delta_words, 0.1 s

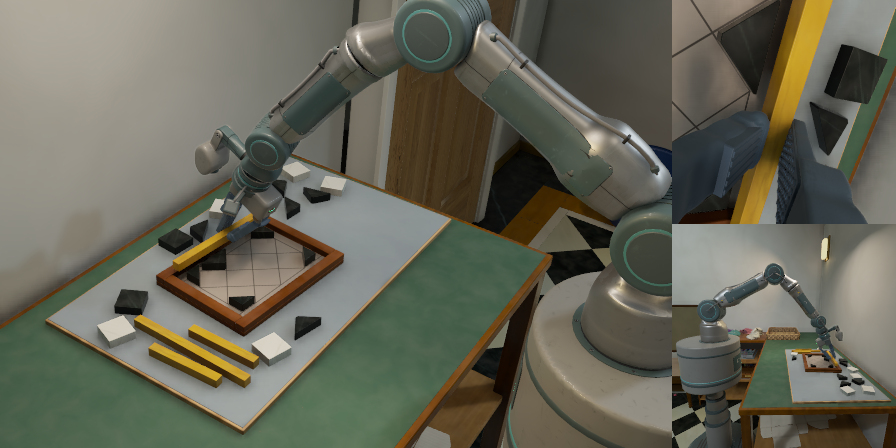R -144 905 1295, -34 90 26, -72 -43 55, 12. Base. Camera 972, 4 56 83, 100 -6 0

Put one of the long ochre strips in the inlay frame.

R right 1 down 2 near 1 tipaway 0 close 3
